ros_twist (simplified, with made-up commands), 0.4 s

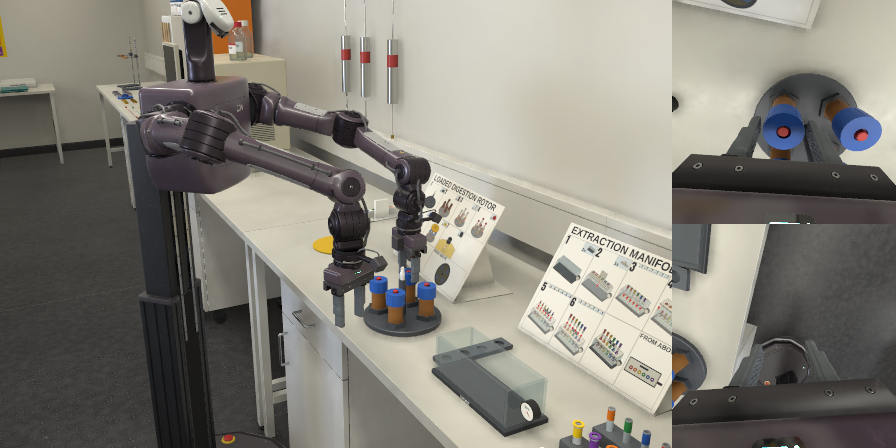R 556 -306 170, 0 0 -100, -37 -93 0, 53. L 583 103 106, 0 0 -100, 69 -73 0, 57. Base. Camera 981 -1512 810, -33 89 -32, 94 34 -2

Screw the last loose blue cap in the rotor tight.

right_twist: {linear: {x: 0.000, y: 0.000, z: 0.000}, angular: {x: 0.00, y: 0.00, z: 0.00}}
right_gripper: {position: 0.053}
left_twist: {linear: {x: 0.000, y: -0.001, z: -0.001}, angular: {x: 0.00, y: 0.00, z: 2.11}}
left_gripper: {position: 0.057}
cmd_vel: {linear: {x: 0.000, y: 0.000}, angular: {z: 0.000}}
